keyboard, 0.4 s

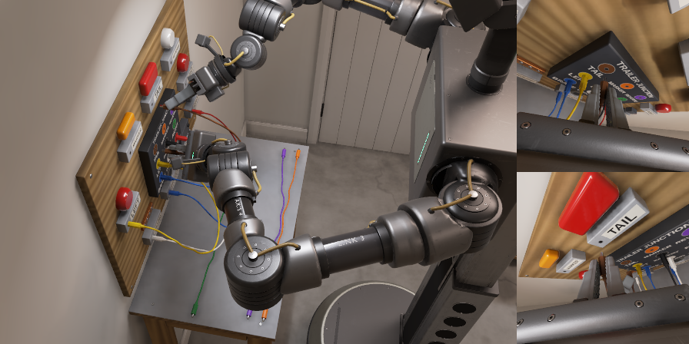R -185 862 897, -83 49 -26, 14 64 75, 11. L -188 976 849, -68 49 55, 14 -64 75, 11. Base. Camera 2198, 1 78 63, 100 -1 0

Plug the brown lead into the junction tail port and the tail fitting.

R> a1 x5 L> a1 f1 x5
